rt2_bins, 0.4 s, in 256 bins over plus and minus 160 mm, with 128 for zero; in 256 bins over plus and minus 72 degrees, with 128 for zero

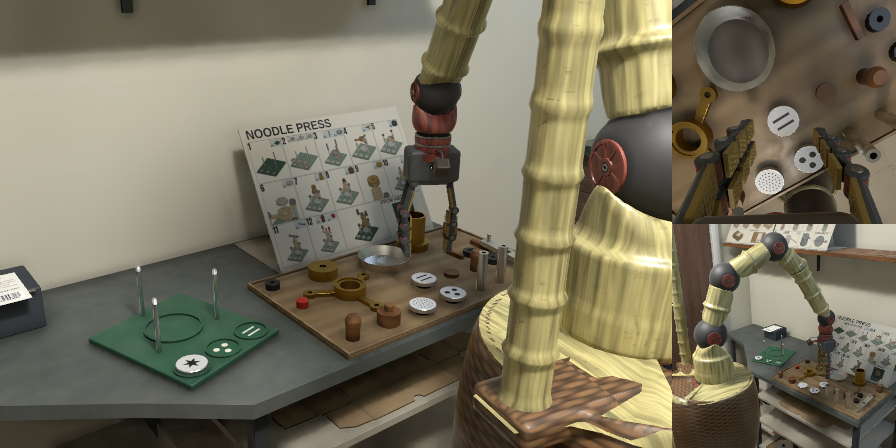R 560 -73 897, 0 0 -100, -30 -95 0, 66. Base. Camera -429 566 1372, 85 -39 -35, -41 -91 1

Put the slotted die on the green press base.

0 129 129 95 128 128 128 128 128 128 128
